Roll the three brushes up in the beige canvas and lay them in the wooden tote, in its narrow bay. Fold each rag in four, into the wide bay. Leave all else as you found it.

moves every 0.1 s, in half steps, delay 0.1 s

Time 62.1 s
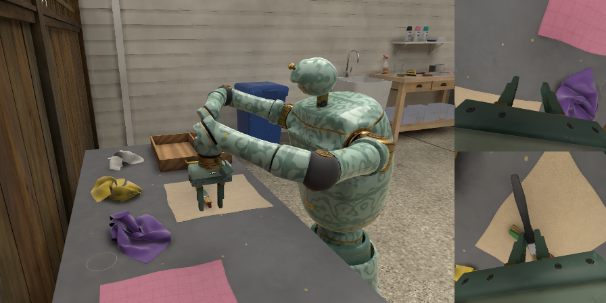C519 R482621541500600500596500473017e496560612 L488612450500600500406500467044e552570419

R489498462497466501500
R487498461499468502500
R488498459499468502500
R490500460500466500500
R489500462500468500500
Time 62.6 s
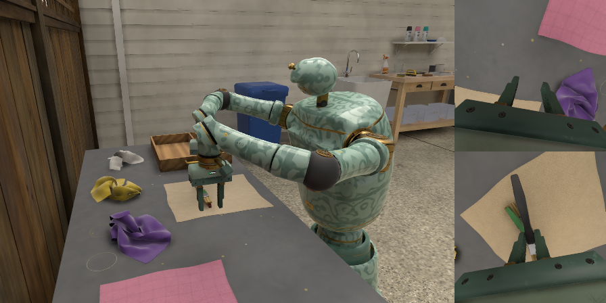C519 R479621531500600500600500503017e492563602 L488612450500600500406500467044e552570419

R491506467499472502500
R494514472499476502500
R497524480499482502500
R501532485498486499500
R502532488498490499500
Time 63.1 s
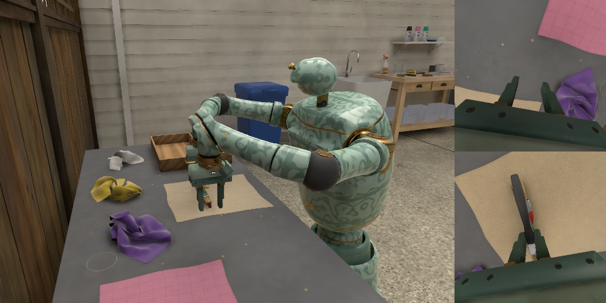C519 R477624522500600500596500527017e490567594 L488612450500600500406500467044e552570419

R503530493500494500500
R504522495499496502500
R503514497
R503506499500498500500
hold
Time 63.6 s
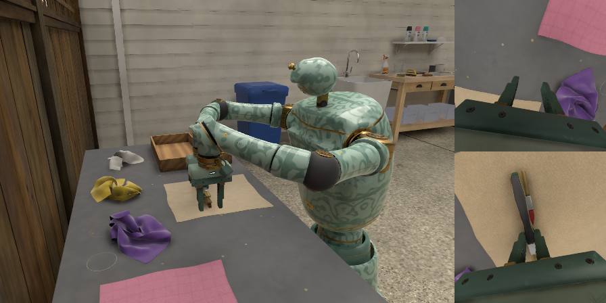C519 R477631520500600499595500533017e490572592 L488612450500600501406500467044e552570419

hold
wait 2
R500502500
R500504500
R502504501
R502504501
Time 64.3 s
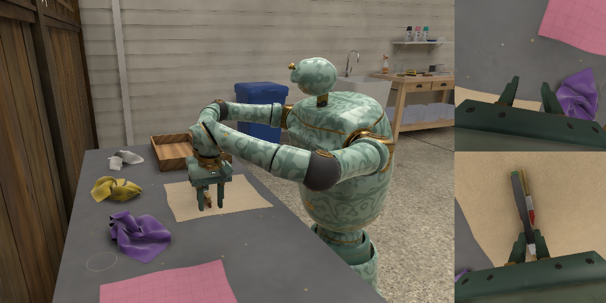C519 R477632520500600500594500533017e490572592 L488612450500600501406500467044e552570419

R502504501
R500504500
R500504500
R502498501
hold
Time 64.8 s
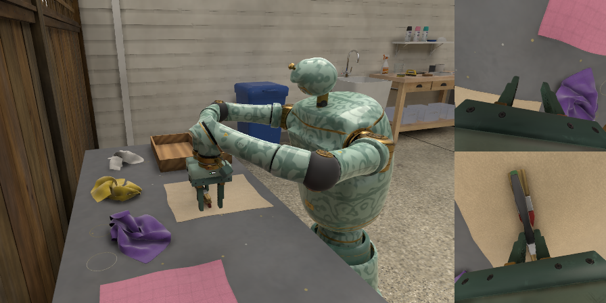C519 R477633520500600500594500533017e490573592 L488612450500600501406500467044e552570419

hold
hold
hold
hold
hold
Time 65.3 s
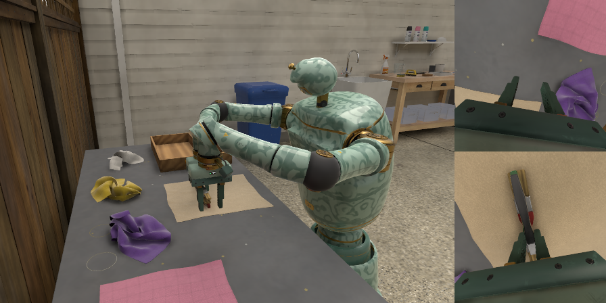C519 R477633520500600500594500533017e490573592 L488612450500600501406500467044e552570419

hold
hold
R500498500500500500515
hold
hold
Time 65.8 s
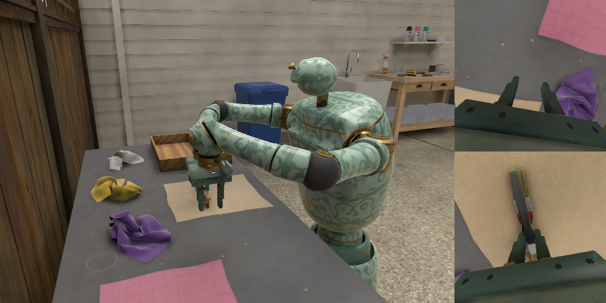C519 R477632520500600500594500533031e490573592 L488612450500600501406500467044e552570419

R502498501
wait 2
R502490501
R500480500
R495466496
R488456493
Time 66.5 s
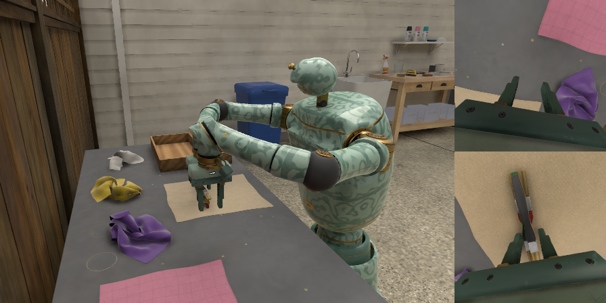C519 R477630520500600500594500533032e490571591 L488612450500600501406500467044e552570419

R473454486
R462462477
R453474472
R451482471
R462490477
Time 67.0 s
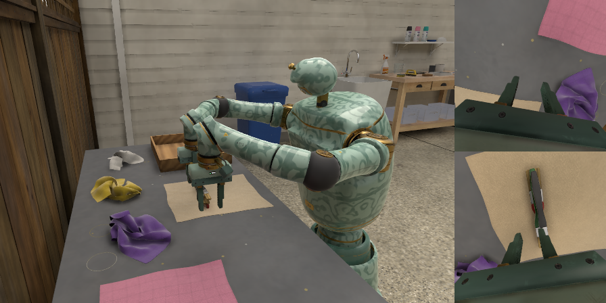C519 R468621515501600500594499533032e490567582 L488612450500600500406500467044e552570419

R475494486
R489498494
hold
hold
hold
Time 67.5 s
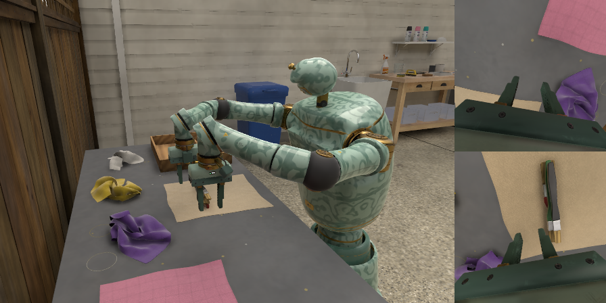C519 R464620512500600500594500533032e491568579 L488612450500600500406500467044e552570419

B500499500
B501491500
B502476501
B502461501
B503451501
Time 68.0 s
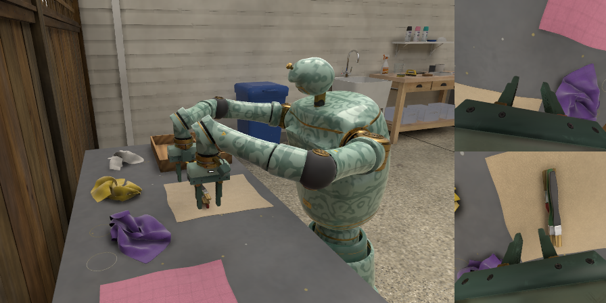C519 R461620517500600500594500533032e489568583 L486612455500600501406500467044e551570423

R500498504 B503450501
B503458501
B502470501
hold
hold
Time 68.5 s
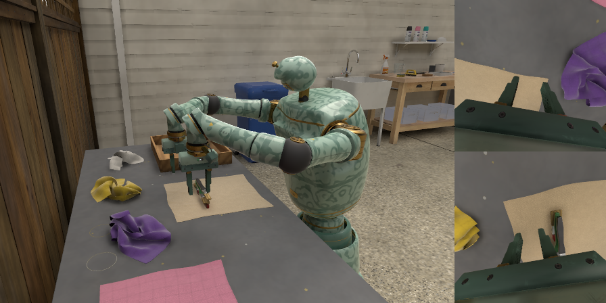C519 R453620537500600499594500534032e480568603 L478612475500600500406500467044e543570443

hold
hold
hold
hold
hold
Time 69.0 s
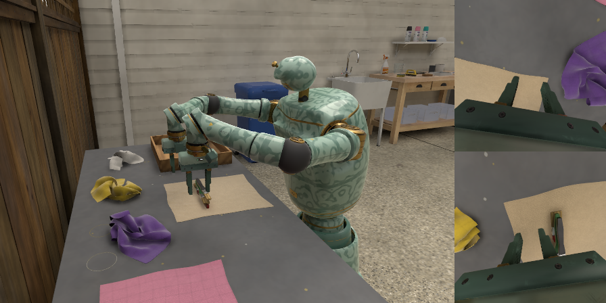C519 R453620537500600500594500534032e480568604 L478612475500600500406500467044e542570444

R500502500 L495504507
R496508499 L488512515500500500497
R493516497 L477526526
R486522497 L468536535
R484528496 L457546546499500502496
